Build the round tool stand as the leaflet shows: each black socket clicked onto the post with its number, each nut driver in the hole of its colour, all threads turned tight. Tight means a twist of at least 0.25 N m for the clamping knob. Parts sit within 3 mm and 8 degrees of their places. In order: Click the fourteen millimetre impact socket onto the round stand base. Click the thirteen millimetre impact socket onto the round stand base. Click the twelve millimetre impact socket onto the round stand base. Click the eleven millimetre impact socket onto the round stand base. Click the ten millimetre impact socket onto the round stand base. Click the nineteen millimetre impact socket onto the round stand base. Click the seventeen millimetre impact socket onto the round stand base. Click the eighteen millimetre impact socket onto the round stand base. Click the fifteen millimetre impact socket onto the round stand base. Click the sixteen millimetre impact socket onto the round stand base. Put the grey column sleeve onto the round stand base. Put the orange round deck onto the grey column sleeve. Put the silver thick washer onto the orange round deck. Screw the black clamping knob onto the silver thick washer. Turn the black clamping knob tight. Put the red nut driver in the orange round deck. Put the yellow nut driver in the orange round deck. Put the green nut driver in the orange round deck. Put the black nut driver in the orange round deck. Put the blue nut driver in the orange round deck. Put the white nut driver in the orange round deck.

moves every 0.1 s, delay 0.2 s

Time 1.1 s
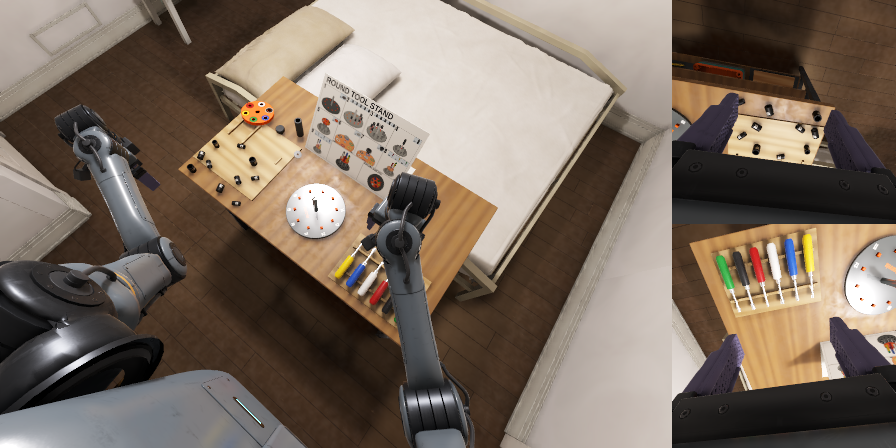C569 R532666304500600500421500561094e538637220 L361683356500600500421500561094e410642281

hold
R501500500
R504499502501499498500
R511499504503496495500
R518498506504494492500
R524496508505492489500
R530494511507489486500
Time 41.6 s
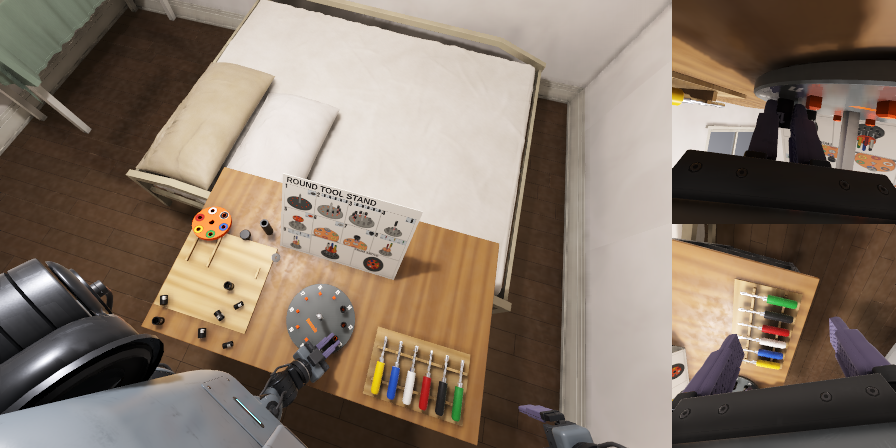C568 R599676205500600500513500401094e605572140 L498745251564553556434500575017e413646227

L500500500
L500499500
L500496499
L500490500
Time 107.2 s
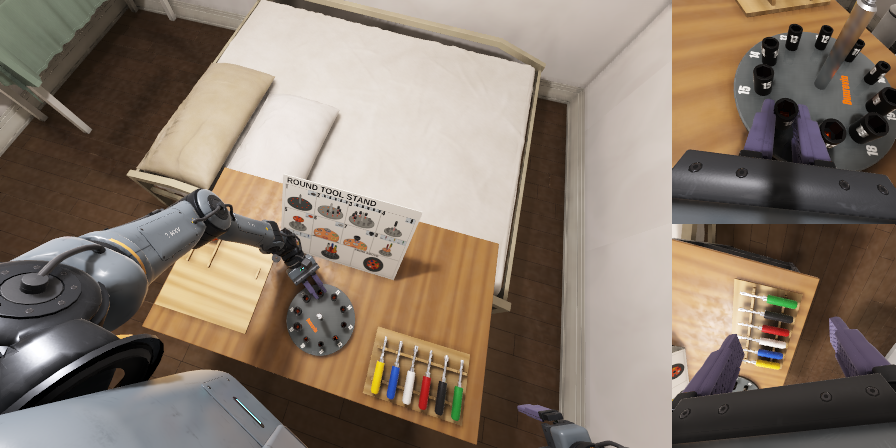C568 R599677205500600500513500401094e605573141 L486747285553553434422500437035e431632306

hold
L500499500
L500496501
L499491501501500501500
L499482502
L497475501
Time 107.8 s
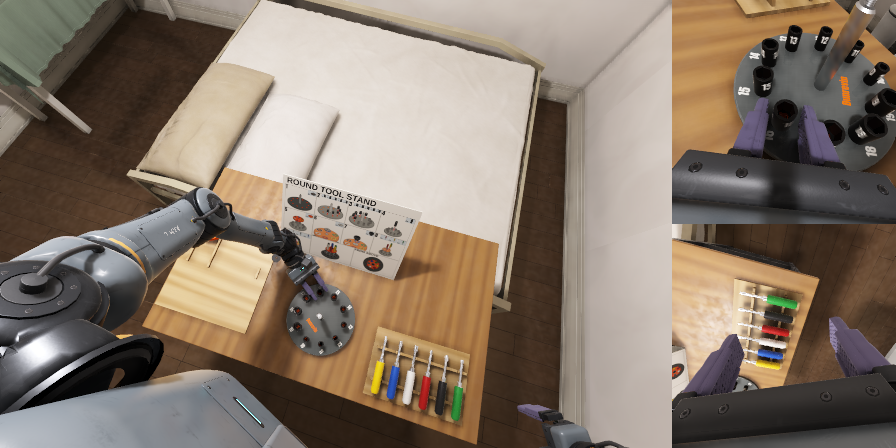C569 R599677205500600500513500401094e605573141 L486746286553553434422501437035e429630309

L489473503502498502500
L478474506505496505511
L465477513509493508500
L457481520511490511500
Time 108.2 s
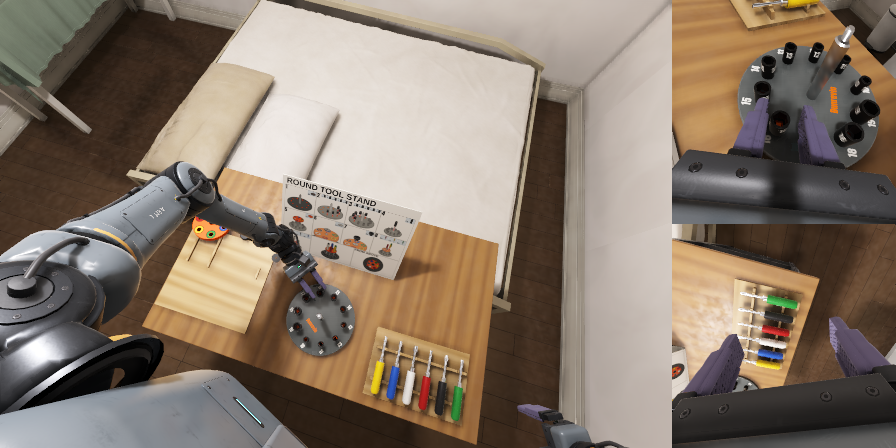C568 R599677205500600500513500401094e605573141 L482735287553557437424500436035e419617320

L454485526512489513500
L455489531513489515500
L457492536513488516500
L460494540513487517500
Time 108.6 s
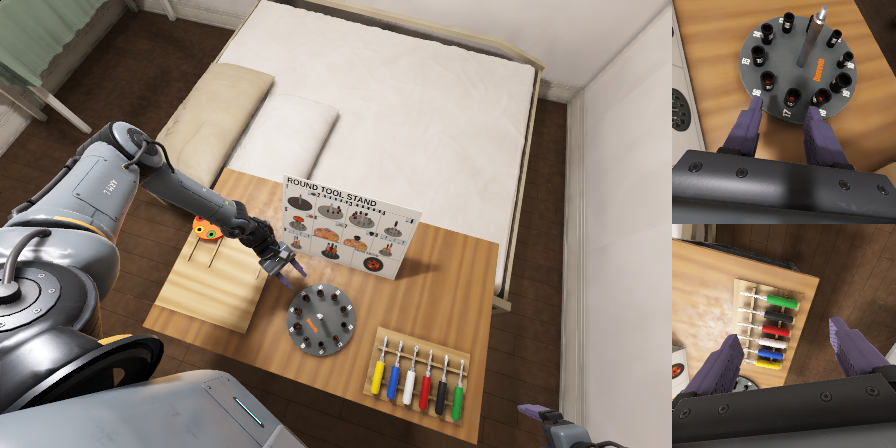C568 R599677205500600500513500401094e605573141 L463727296549576457434500425046e400600324

L464496545512487518500e478481496
L468497548511487519500
L473499552510487520500
L479501554509488519500
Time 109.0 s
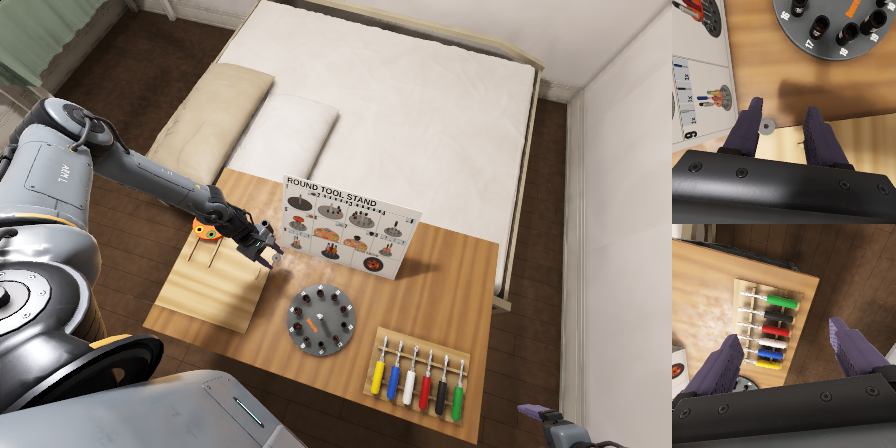C569 R599677205500600500513500401094e605573141 L446725315532593481450500413046e391591323

L486504550507490517500
L490506543506491514500
L496507531504494510500
L499507518502497506500
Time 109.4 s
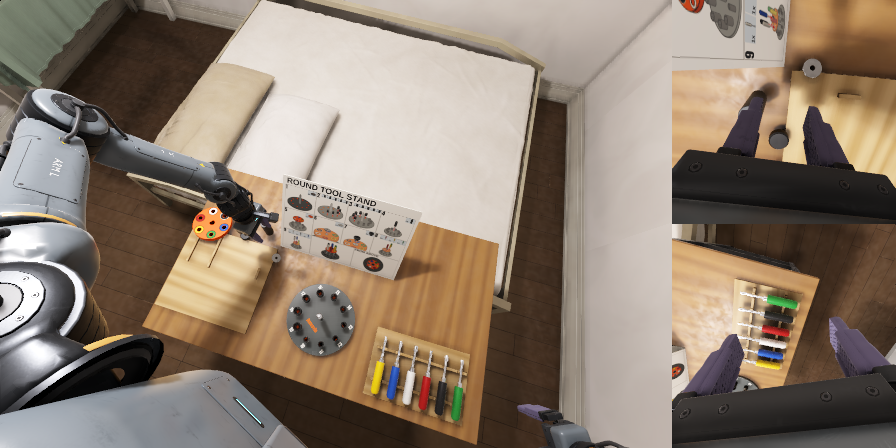C568 R599677205500600500513500401094e605573141 L437726337508600497466500406046e397591326

L501505508501499503500
hold
hold
hold
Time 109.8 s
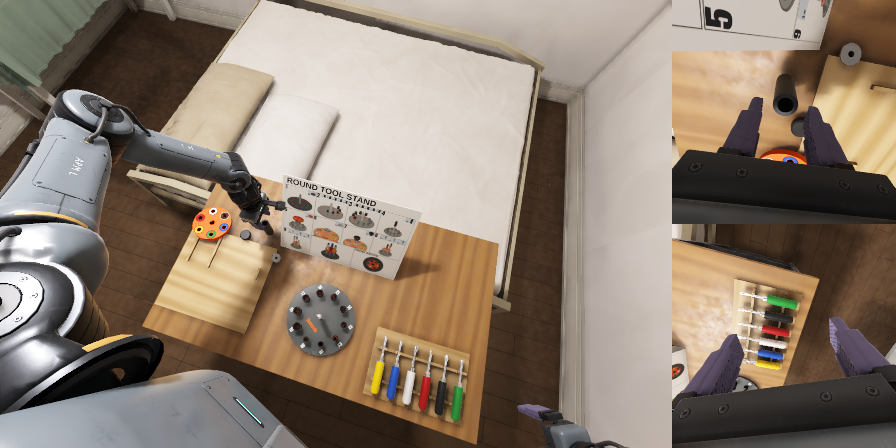C568 R599677205500600500513500401094e605573141 L436728344500600500470500405046e402593327

L500510499500499500500
L500521498
L501524498
L501521500500500500460
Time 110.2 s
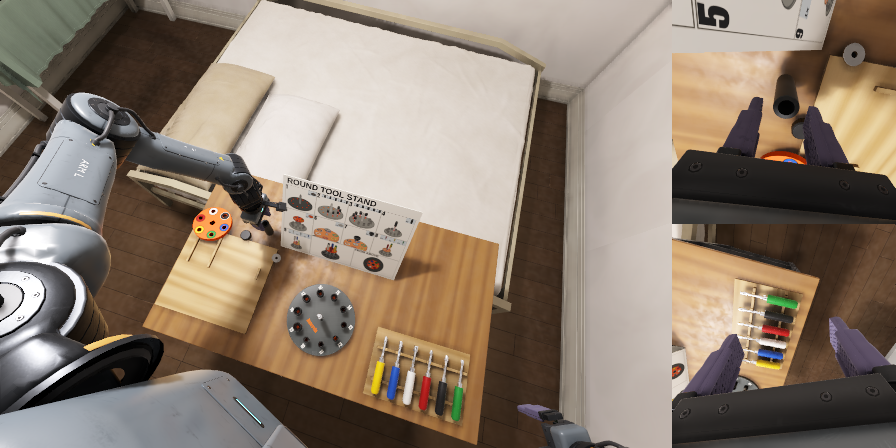C568 R599677205500600500513500401094e605573141 L436733343500600500471500404046e404597327

L500513500500500500460
L500504500500500500460
L499500501501500500460
L500500501501500500470
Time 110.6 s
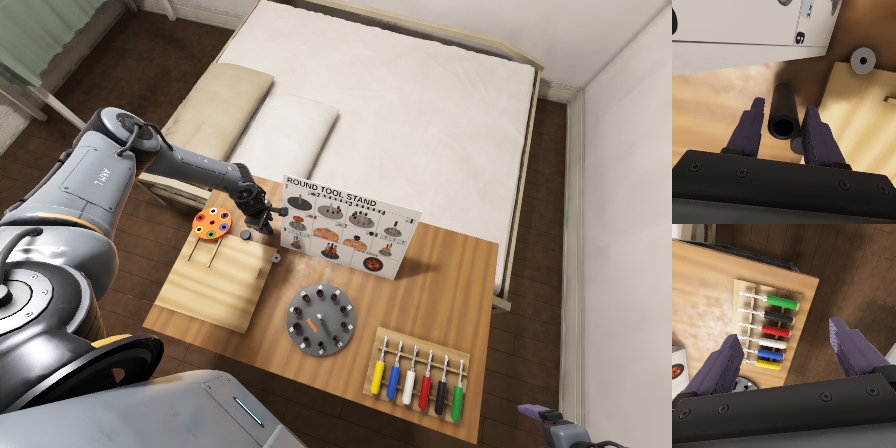C569 R599677205500600500513500401094e605573141 L437739343500600500471500404030e408601326

hold
L500498500
L500491500
L500482500
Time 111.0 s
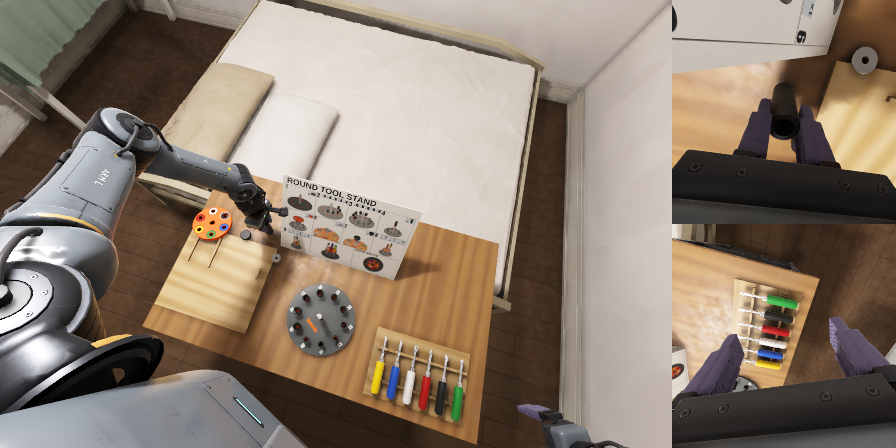C569 R599677205500600500513500401094e605573141 L437738343500600500471500404029e407601326

L502473498
L504466494499501500500
L511461483499503500500
L518459471500505500500
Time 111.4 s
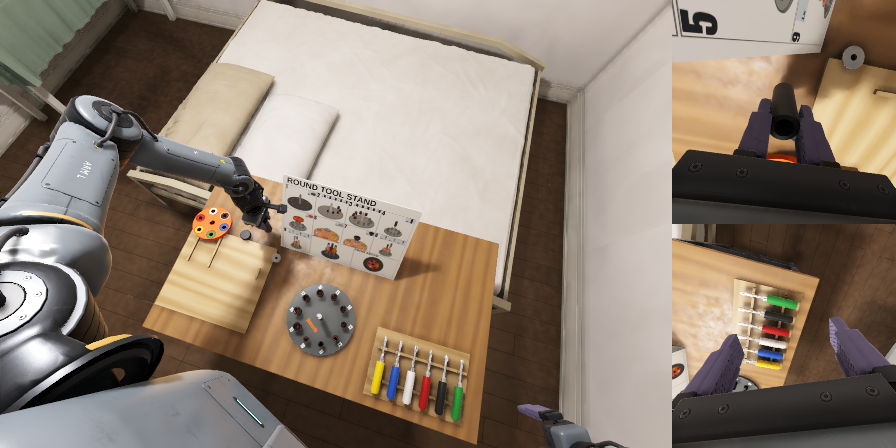C569 R599677205500600500513500401094e605573141 L438727342500600500471500404029e401593327

L525464460500506500500e493483502
L530469454499507501500
L533474449499508501500
L534479447500509500500
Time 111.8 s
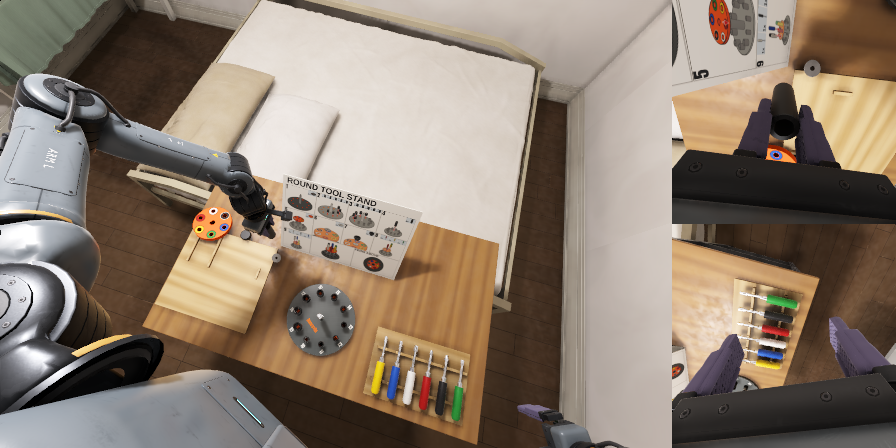C568 R599677205500600500513500401094e605573141 L448711326500600500462500407029e397585328

L535483445500509500500
L535486445499509500500
L536489445499509500500e550514509
L535491445500509500500
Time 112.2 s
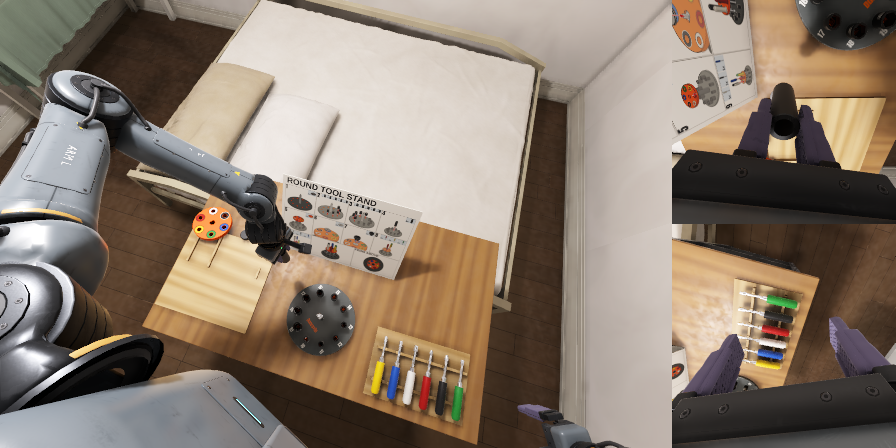C569 R599677205500600500513500401094e605573141 L463702302500600500450500413029e409589331

L535494445500509500500
L534497446500508500500
L531500452500507500500
L526503460500506500500
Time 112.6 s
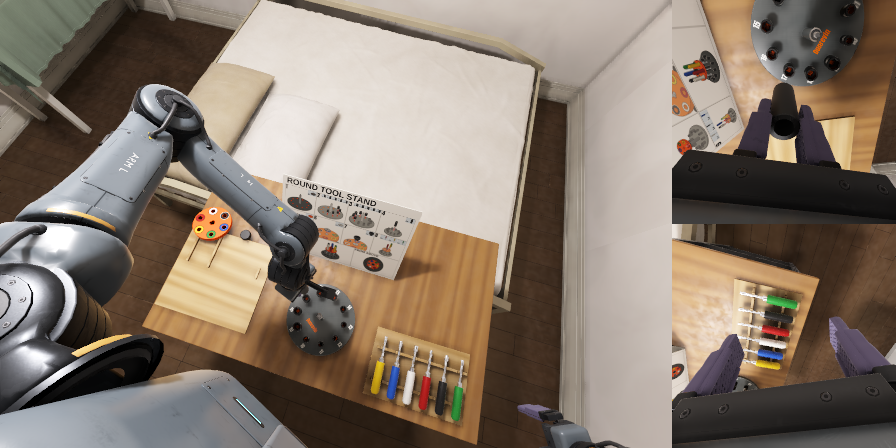C568 R599677205500600500513500401094e605573141 L478700279500600500439500421029e436598331

L516509476500504500500
L506513489
L501510497500501500500
hold
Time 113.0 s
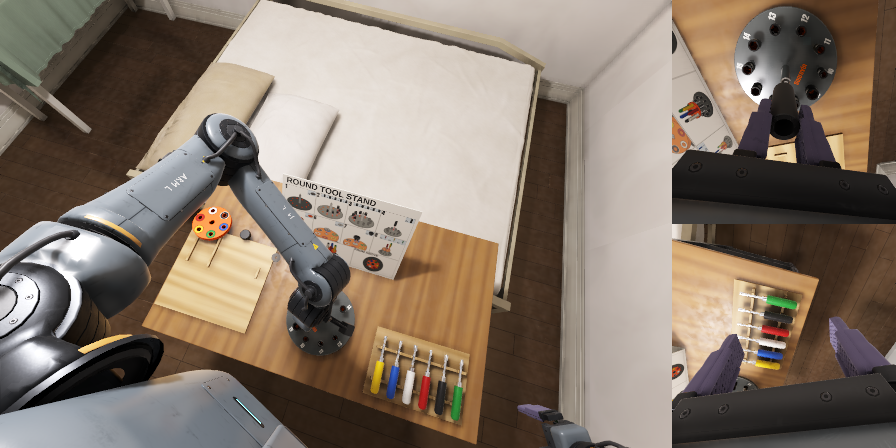C569 R599677205500600500513500401094e605573141 L486703267500600500434500425029e450605326

hold
hold
L500506501498500500500
L499513501
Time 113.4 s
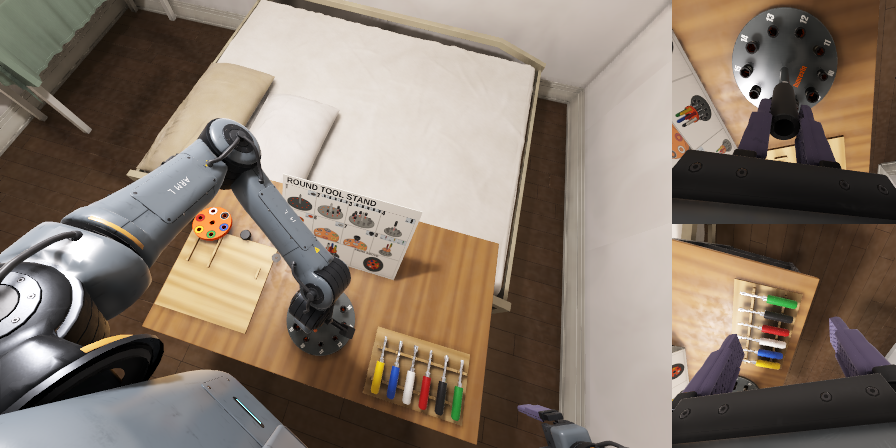C569 R599677205500600500513500401094e605573141 L486704267500600500434500425029e450606325

L499516500499500499500
L500514500
L500508500
L500502500
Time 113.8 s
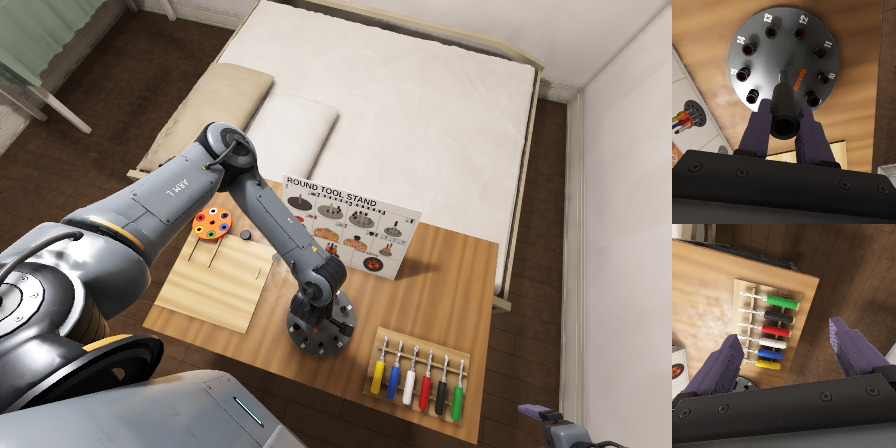C569 R599677205500600500513500401094e605573141 L486710267501600498434499425029e448608325

hold
hold
L500508500
L500518500
L500526500
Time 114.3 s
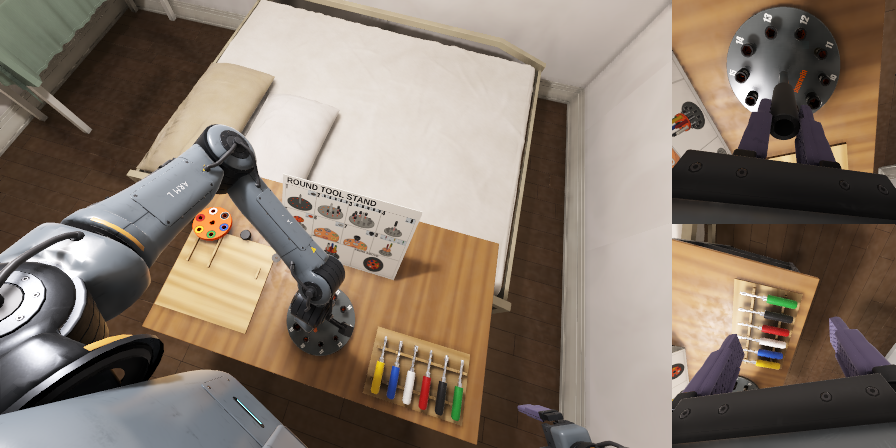C569 R599677205500600500513500401094e605573141 L486712267501600498434499425029e448609324

L500531500
L500534500
L500533500
L500527500
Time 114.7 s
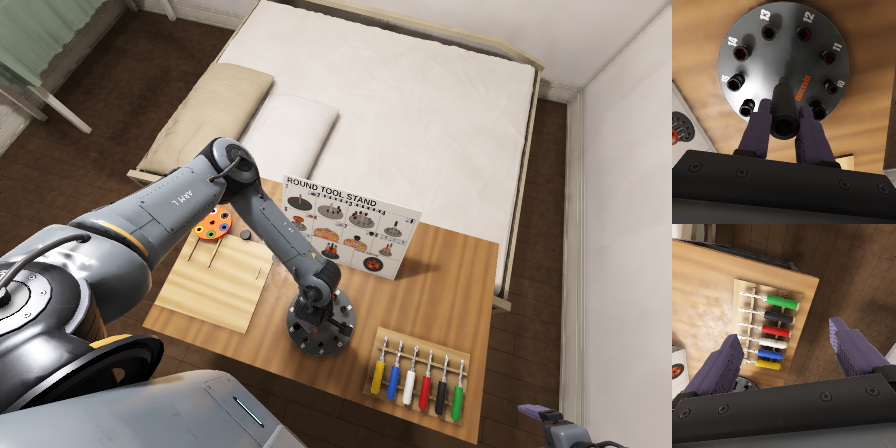C568 R599677205500600500513500401094e605573141 L486726267501600498434499425029e448615320

L500520500
L500510501
hold
hold
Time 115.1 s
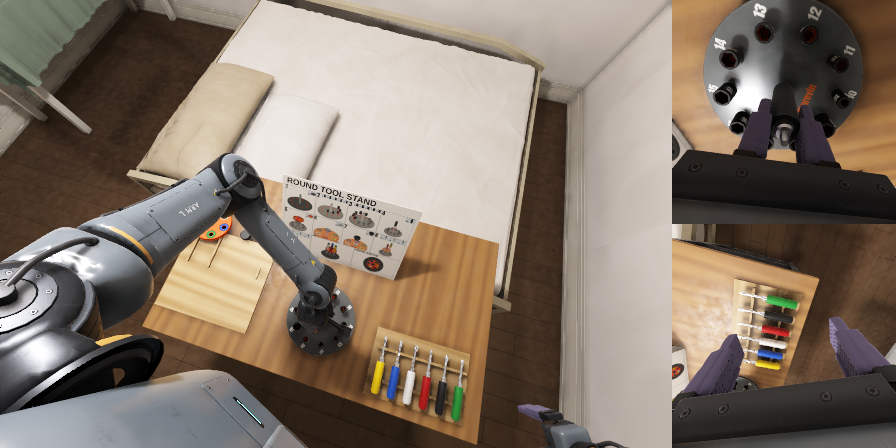C569 R599677205500600500513500401094e605573141 L486735267501600498434499425029e448619317

L500500501500500500517
hold
hold
hold
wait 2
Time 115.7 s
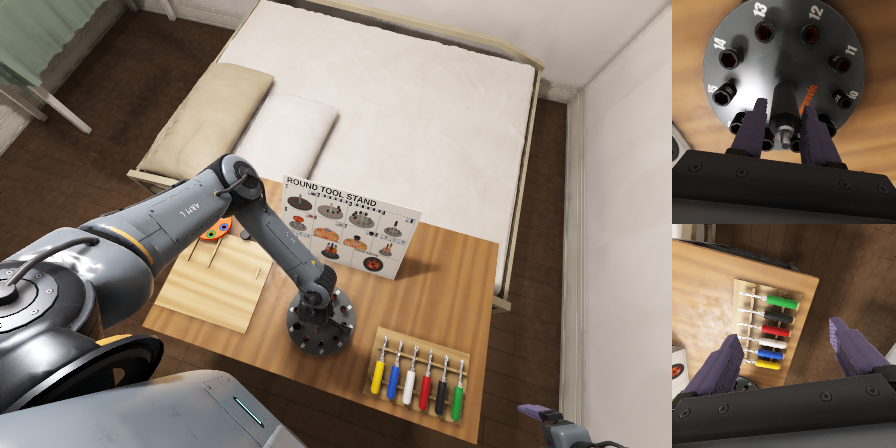C569 R599677205500600500513500401094e605573141 L486735267501600498434499425046e448619317

L500499499
L500493499
L500485500
L500479501
L500474501e501487509
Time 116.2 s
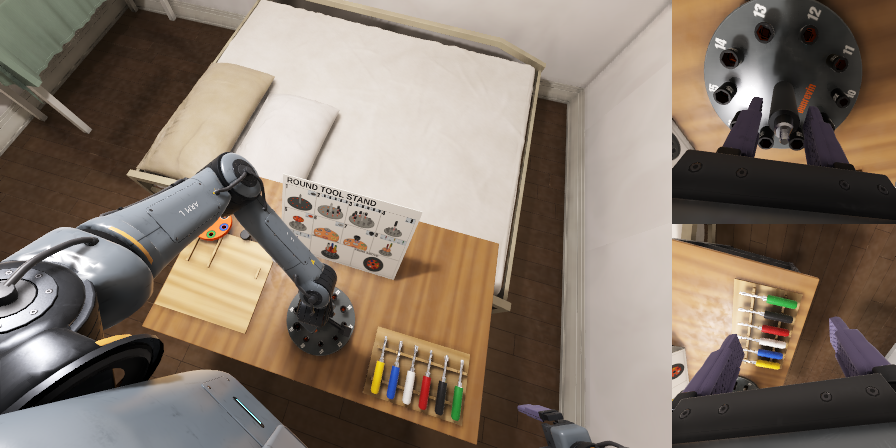C569 R599677205500600500513500401094e605573141 L486731267501600498434499425046e448618318

L500470500
L500467500500500501534
L500465500
L500468500501500501500
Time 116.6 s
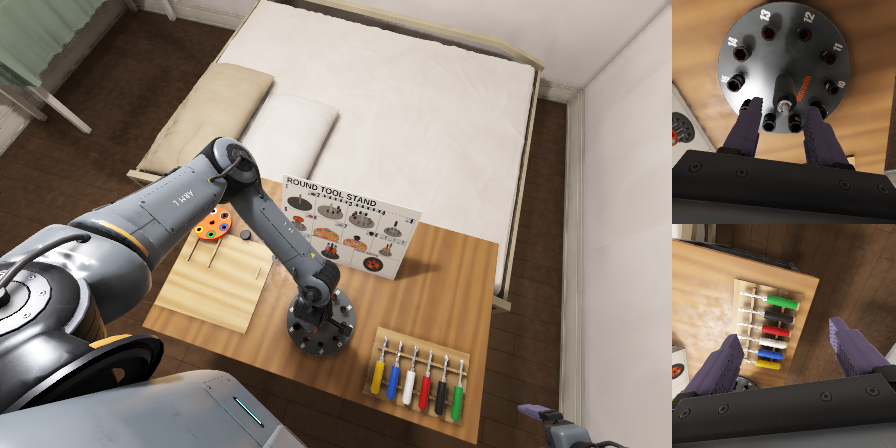C569 R599677205500600500513500401094e605573141 L486718267501600498434499425046e448612323

L500486500
L500503500
L500507499
L500503500
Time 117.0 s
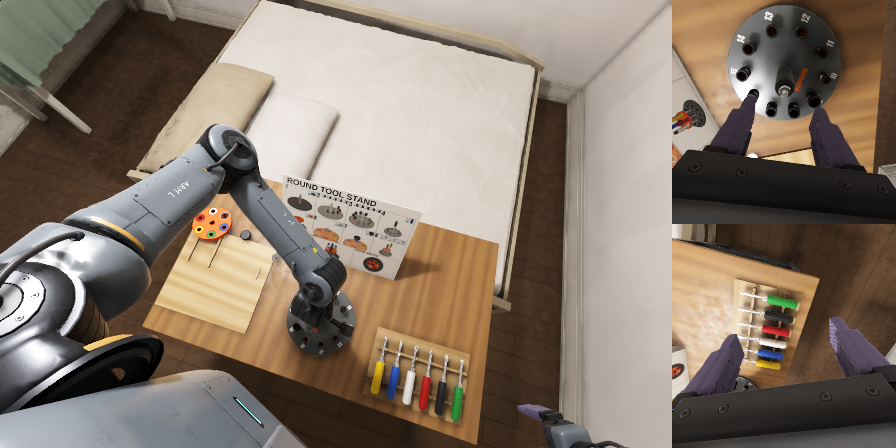C568 R599677205500600500513500401094e605573141 L486711267500600499434499425074e449609324

hold
hold
hold
hold
B501501502
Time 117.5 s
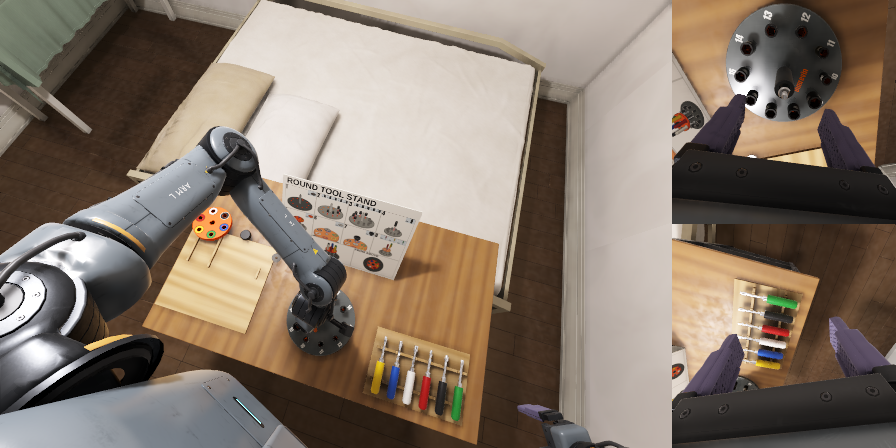C568 R599677205500600500513500401094e605573141 L486712267500600499434499425080e449609324

B504504509
B509509520
B514514531
B519518540
B522522549
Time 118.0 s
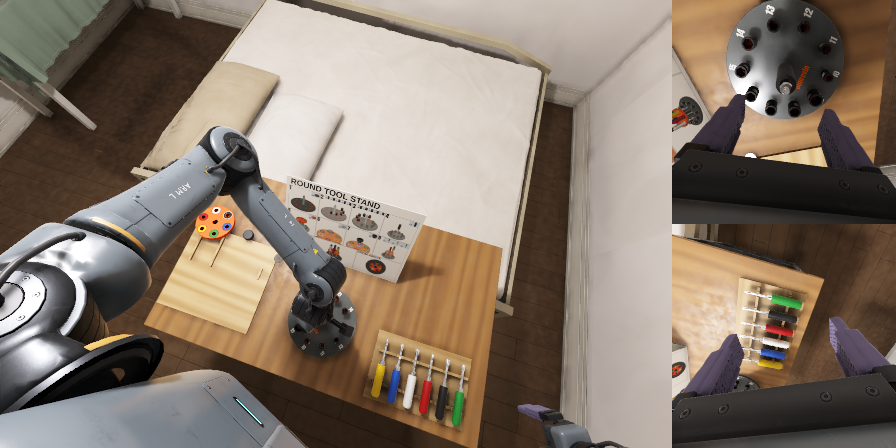C568 R601675212500600500515500401094e610570151 L487710271500600499435499424080e446607328

B525525556
B528529563
B531532569
B533534574
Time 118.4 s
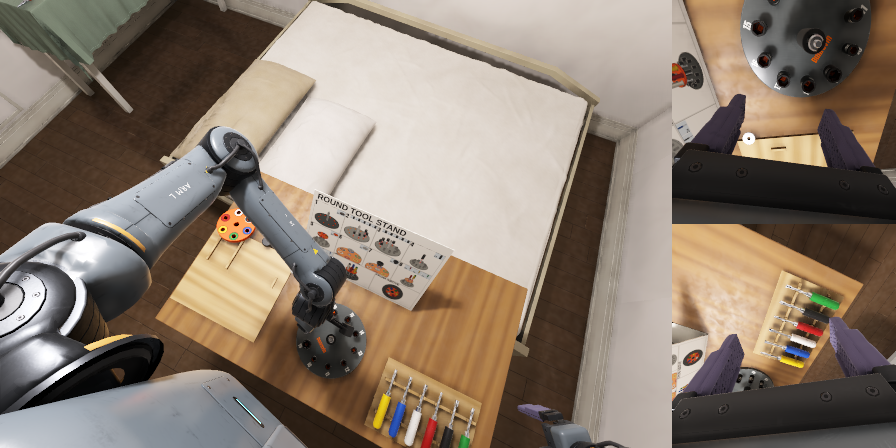C569 R598676216500600500517500402094e609571158 L482711272500600499437499422080e439608329

B533535577
B534536578
B534536578
B534535577
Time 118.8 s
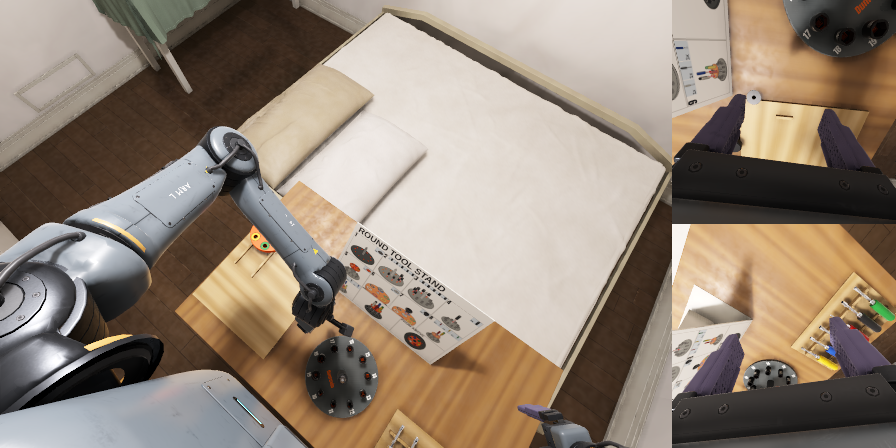C568 R600676216500600500518500402094e611571159 L484711272500600499437499422080e440608329

B532534575
B531533571
B529530565
B526527559
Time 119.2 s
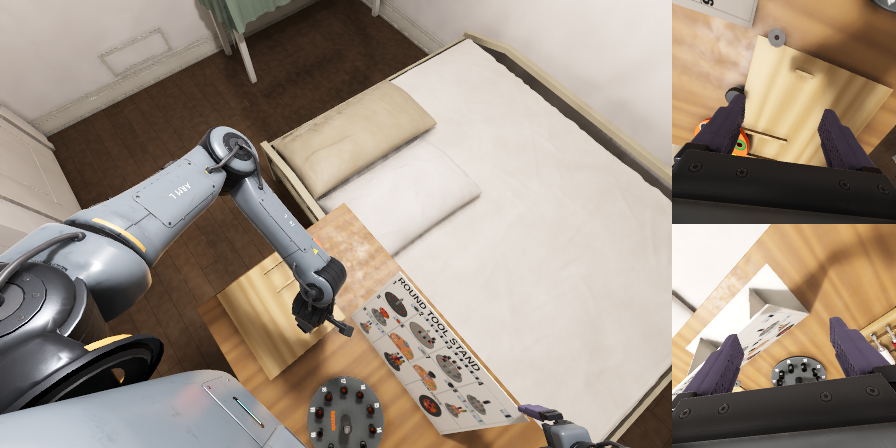C569 R600676214500600500518500402094e611572156 L484711269500600499438499422080e440608326

B523523551
B520519543
B515515534
B511511524
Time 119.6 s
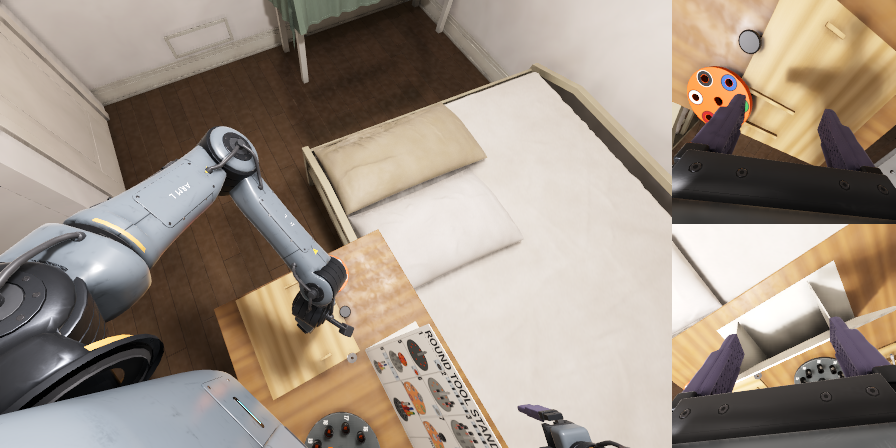C569 R599675210500600500515500401094e608570149 L484710268500600499436499423080e444607325

B506506514
hold
hold
hold
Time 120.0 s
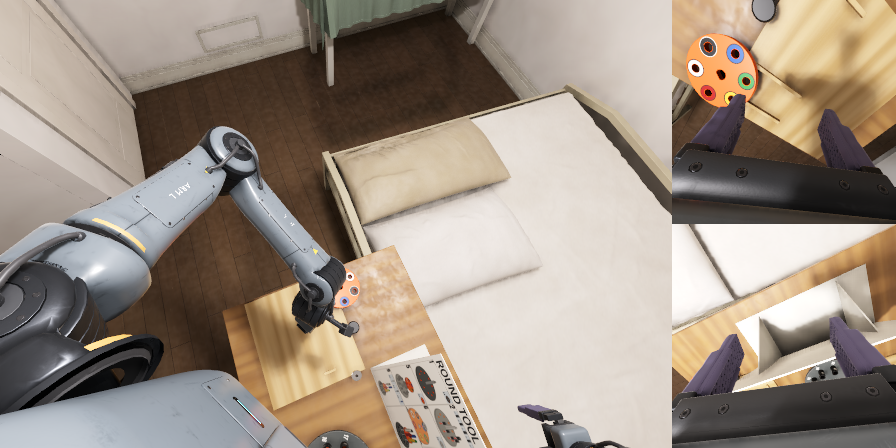C569 R600678204500600500513500401094e607573140 L487713266500600499434499425080e449610322

hold
hold
hold
R495497504500502500500 L500497502500496500500
